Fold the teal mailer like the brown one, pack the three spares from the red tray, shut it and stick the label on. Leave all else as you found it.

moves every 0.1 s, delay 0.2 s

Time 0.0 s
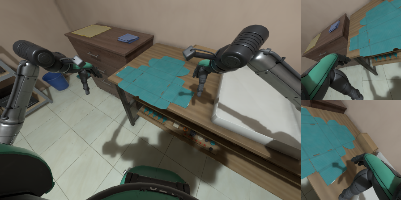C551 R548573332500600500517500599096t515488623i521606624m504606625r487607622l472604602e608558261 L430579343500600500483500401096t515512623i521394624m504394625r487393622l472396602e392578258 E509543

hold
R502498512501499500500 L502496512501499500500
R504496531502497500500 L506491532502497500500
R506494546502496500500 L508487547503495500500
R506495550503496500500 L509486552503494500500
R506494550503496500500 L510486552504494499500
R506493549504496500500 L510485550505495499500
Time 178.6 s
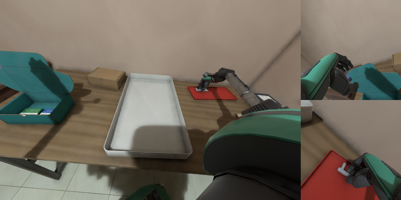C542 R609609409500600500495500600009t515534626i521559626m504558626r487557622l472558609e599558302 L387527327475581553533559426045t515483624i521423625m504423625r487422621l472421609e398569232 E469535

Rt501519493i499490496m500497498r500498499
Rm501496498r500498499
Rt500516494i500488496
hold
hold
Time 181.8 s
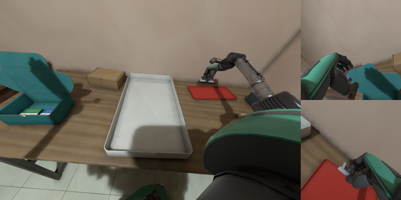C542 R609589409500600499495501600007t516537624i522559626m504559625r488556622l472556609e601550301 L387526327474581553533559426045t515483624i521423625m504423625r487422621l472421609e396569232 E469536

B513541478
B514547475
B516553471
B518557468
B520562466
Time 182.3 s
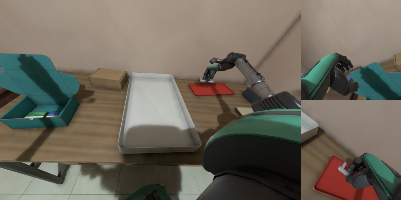C542 R609588409500600499495501600007t516537624i522559626m504559625r488556622l472556609e600550300 L387526327474581553533559426045t515483624i521423625m504423625r487422621l472421609e395569233 E469535

B521566465
B521568463
B522570462
B522571462
B523571462
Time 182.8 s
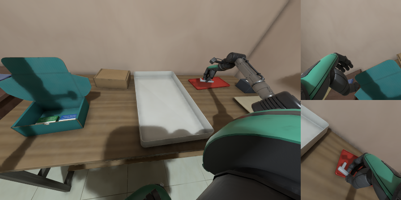C542 R609588409500600500495500600007t516537624i522559626m504559625r488556622l472556609e600550300 L387527327475581553534559426045t515483624i521423625m504423625r487422621l472421609e395569233 E469535

B522570462
B522568462
B521566464
B520562466
B518558469
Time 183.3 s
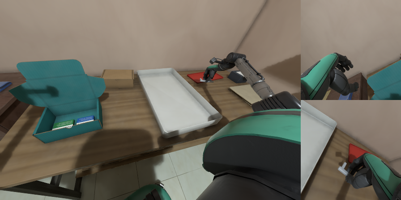C542 R609588409500600500495500600007t516537624i522559626m504559625r488556622l472556609e603550302 L387527327475581553534559426045t515483624i521423625m504423625r487422621l472421609e398569232 E469535

B516553471
B514548474
B512542477
B510535482
B508527486
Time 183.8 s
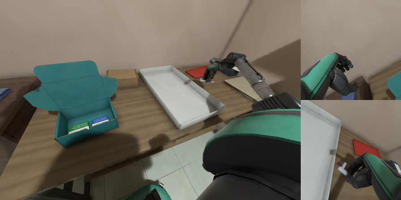C542 R609588409501600500495500600007t516537624i522559626m504559625r488556622l472556609e603550303 L387527327475581553534559426045t515483624i521423625m504423625r487422621l472421609e399569232 E469535

B506519490
B504512493
hold
hold
hold
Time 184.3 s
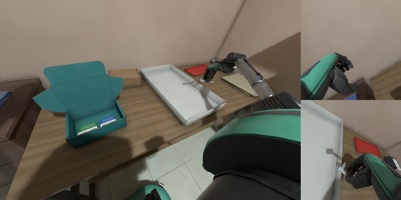C542 R609588409501600500495500600007t516537624i522559626m504559625r488556622l472556609e603550303 L387527327475581553534559426045t515483624i521423625m504423625r487422621l472421609e399569232 E469535

hold
hold
hold
hold
hold
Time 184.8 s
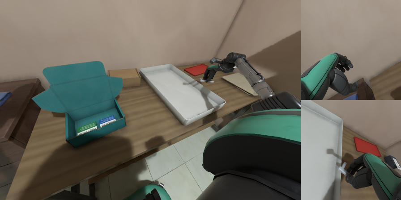C542 R609588409500600500495500600007t516537624i522559626m504559625r488556622l472556609e602550302 L387527327475581553533559426045t515483624i521423625m504423625r487422621l472421609e398569232 E469535

hold
Re498505501
Re494511503
Re491515504
R500499500e492512504
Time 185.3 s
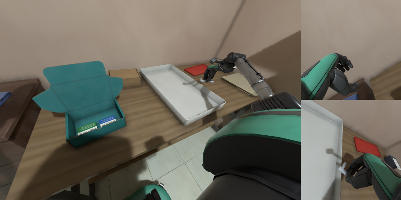C542 R609588409500600500495500600007t516537624i522559626m504559625r488556622l472556609e601552303 L387526327475581553533559426045t515483624i521423625m504423625r487422621l472421609e398569232 E469535

Re495507502
hold
hold
hold
hold
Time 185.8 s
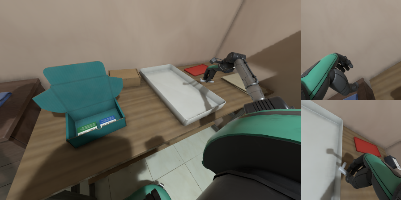C542 R609588409500600500495501600007t516537624i522559626m504559625r488556622l472556609e599555304 L387527327475581553533559426045t515483624i521423625m504423625r487422621l472421609e398569232 E469535

R481496496500496499500
R462493491501493498500
R452492488501492497500
R452492487501492497500
R452492486501491497500
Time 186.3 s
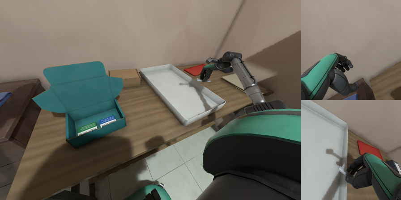C542 R597586406503600501488500599007t516537624i522559626m504559625r488556622l472556609e601558301 L387527327475581553534559426045t515483624i521423625m504423625r487422621l472421609e398569232 E469535

R452493486501491498500
R453494486500492498500
R453495485500492498500
R453496484500492498500i498488495r501496498
R453496483501492498500
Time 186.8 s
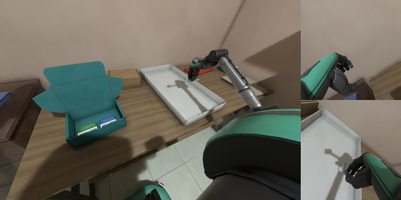C542 R575583400508600503475499597007t516537624i522559626m504559625r488556622l472556609e601561299 L387527327475581553534559426045t515483624i521423625m504423625r487422621l472421609e398569232 E469535

R453497483501493498500
R453498483501493498500m499498500r500498499
R453499482500492498500
R452500482500492498500
R449501482501492498500
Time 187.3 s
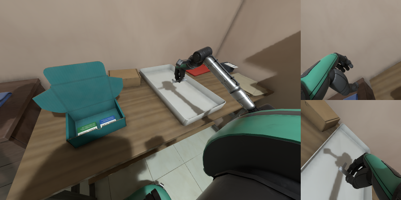C542 R550582392512599506462499593007t515537624i520559625m504558625r488556621l472556609e599562301 L387527327475581553534559426045t515483624i521423625m504423625r487422621l472421609e398569232 E469535

R448501482501492498500
R448500482501491498500t502516494i500489496m501496498r500499500
R448500481501491498500
R449501480501492498500
R450501478501493499500
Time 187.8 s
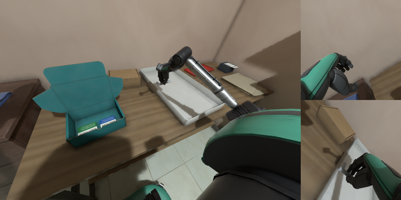C542 R521582382516598510447500585007t514537624i520559625m504559626r488555621l472556609e588566308 L387527327475581553534559426045t515483624i521423625m504423625r487422621l472421609e398569232 E469535

R452501477501494499500
R455501475501495499500
R460501472500496499500
R465502469499497499500
R470502467496499502500
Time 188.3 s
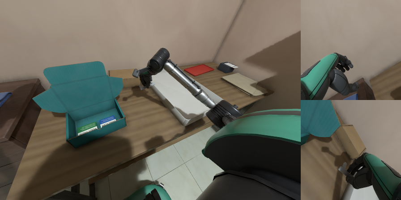C542 R499583371517598513439500579007t514537624i520559625m504559626r488555621l472556609e576571313 L387527327475581553534559426045t515483624i521423625m504423625r487422621l472421609e398569232 E469535

R474502465493500505500
R477502465489502508500
R479503464486503510500
R479503464486503510500
R477503465489503509500
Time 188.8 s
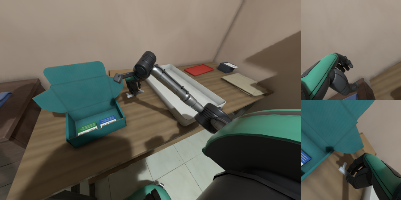C542 R484584353509600501439504579007t514537624i520559625m504559626r488555621l472556609e566576313 L387527327475581553534559426045t515483624i521423625m504423625r487422621l472421609e398569232 E469535

R472502467494503507500t503516494r500501500
R466502467499503505500
R460502468503503505500
R457502469505503505500
R457501472505503505500m500495497r500501501
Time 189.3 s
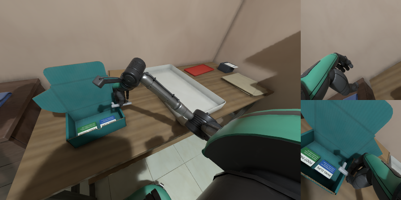C542 R468585335495599490443506582007t515537624i520559625m504559626r488555620l472556609e557582310 L387527327475581553534559426045t515483624i521423625m504423625r487422621l472421609e398569232 E469535

R459502476505503505500
R465503482505503504500e475502497
R473505487
R481514493501501498500
R487524496500500494500
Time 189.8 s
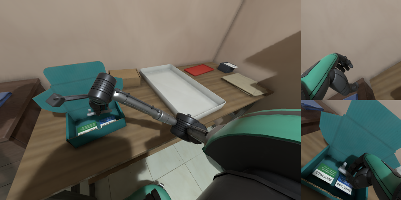C542 R448587323487599499448494585007t515537624i520559625m504559625r488556621l472556609e541585308 L387527327475581553534559426045t515483624i521423625m504423625r487422621l472421609e398569232 E469535

R491531498500500491500
R494531499500500491500
R497524499500500494500
R499517499
R500512500
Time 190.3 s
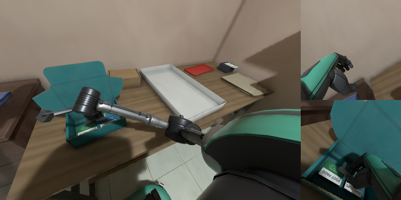C542 R442601322500600499447501585007t515537624i520559625m504559625r488556621l472556609e534586305 L387527327475581553534559426045t515483624i521423625m504423625r487422621l472421609e398569232 E469535

R501510500
R501507500
R501505500
R501504500i500489496r500503501
hold
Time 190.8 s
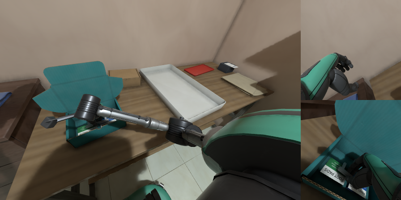C542 R442605322500600500447500585007t515536624i520559625m504558625r488555620l472556609e535587305 L387527327475581553534559426045t515483624i521423625m504423625r487422621l472421609e398569232 E469535

hold
hold
Rt501512496i500492497m500497499
R500499500t500504499i500497499m500499500
Rt500499500i500501500m500501500l500501500
R500498500t500499500i500501500m500501500r500501500l500502500
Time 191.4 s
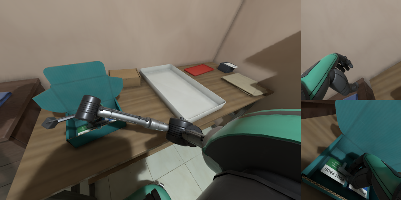C542 R442606322500600500447501585007t515536624i520559625m504558624r488558621l472556609e535588304 L387527327475581553534559426045t515483624i521423625m504423625r487422621l472421609e398569232 E469535

Rt500499500i500502500m500502500r500502500l500503500
R500498500t500498500i500502500m500503500r500503500l500503500
Rt500493500i500506500m500506500r500506500l500507500
Rt500491500i500508500m500508500r500508500l499512500
Ri500506500r500507500
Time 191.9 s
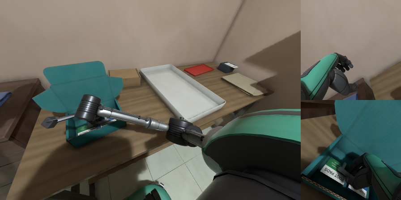C542 R442605322500600499447501585013t515533625i520562625m504561625r488560621l472559609e535587304 L387527327475581553534559426045t515483624i521423625m504423625r487422621l472421609e398569232 E469535

Rl500507500
Rr500502500
R501498500t500497500i500503500m500503501r500504500l501504500
R501494500t500497500
R501482499500500503500
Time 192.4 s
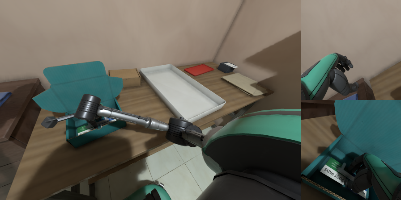C542 R442605322500600499447501585028t515525625i521568625m504568625r488568621l472571609e535587304 L387527327475581553533559426045t515483624i521423625m504423625r487422621l472421609e398569232 E469535

R501469498500500506500e501495506
R503458497501500509500e501492508
R504452495502500509500
R503455490505500507500
R501462483509500503500
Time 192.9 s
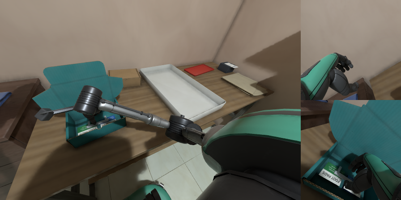C542 R442593321493600500448496585034t515523625i521571625m504571626r488572621l472574609e535585306 L387527327475581553534559426045t515483624i521423625m504423625r487422621l472421609e398569232 E469535

R499468475513501500500
R498472472514501499500e478483508
R499483480510501499500e486485508
hold
hold
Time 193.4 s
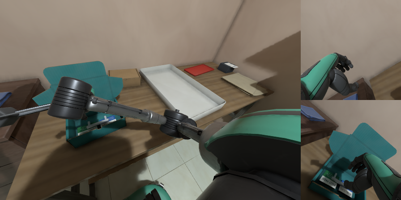C542 R442574312487598517449479583034t515523625i521571625m504571626r488572621l472574609e528580309 L387527327475581553534559426045t515483624i521423625m504423625r487422621l472421609e398569232 E469535

R500500501
hold
hold
R499499499
hold
